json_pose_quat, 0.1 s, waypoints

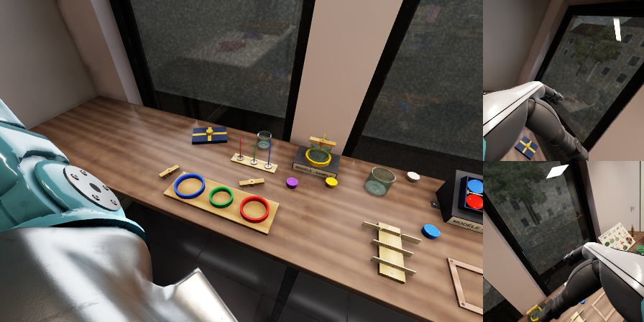R 433 -66 1412, 38 80 -47, 90 -44 -2, 96, tips 15 -12 123, 21 106 124, 4 106 125. L 393 402 1467, 95 5 -30, 3 -100 -8, 96, tips 15 12 123, 21 -106 124, 4 -106 125. Base. Head 48 42. Camera 112 62 1405, 50 55 -67, 74 -67 0
{"right": {"position": [0.433, -0.066, 1.412], "rotation": [0.280, -0.730, -0.449, -0.432], "gripper": 0.096, "thumb": [0.015, -0.012, 0.123], "index": [0.021, 0.106, 0.124], "middle": [0.004, 0.106, 0.125]}, "left": {"position": [0.393, 0.402, 1.467], "rotation": [0.041, -0.807, 0.010, -0.590], "gripper": 0.096, "thumb": [0.015, 0.012, 0.123], "index": [0.021, -0.106, 0.124], "middle": [0.004, -0.106, 0.125]}, "base": [0.000, 0.000, 0.000], "head": [0.838, 0.733]}

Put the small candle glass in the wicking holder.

{"right": {"rotation": [0.280, -0.731, -0.448, -0.432]}, "left": {"position": [0.404, 0.460, 1.477], "rotation": [0.043, -0.808, 0.010, -0.588]}, "head": [0.825, 0.734]}
